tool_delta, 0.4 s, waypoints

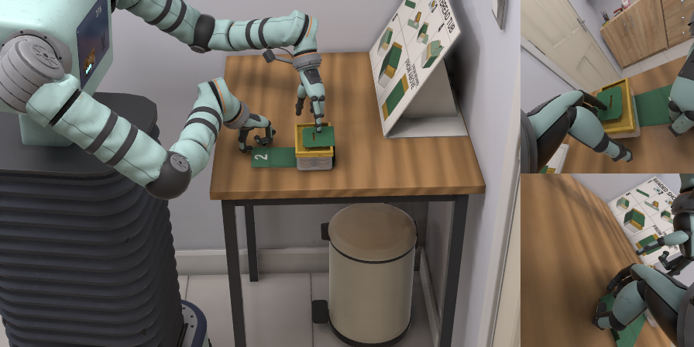R -58 1067 1601, 2 100 1, 87 -2 49, 14, tips 14 21 90, 14 58 92, 5 37 62. L 61 1002 1614, -14 99 -8, -49 0 87, 51, tips 13 4 105, 13 -83 105, 5 -37 63. Base. Camera 1868, -3 58 82, 100 5 0

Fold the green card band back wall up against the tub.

R498504481499500500499t500501500i499500499m500499500 L500500500500500500499t501500499i500500500m501500500 B500500500
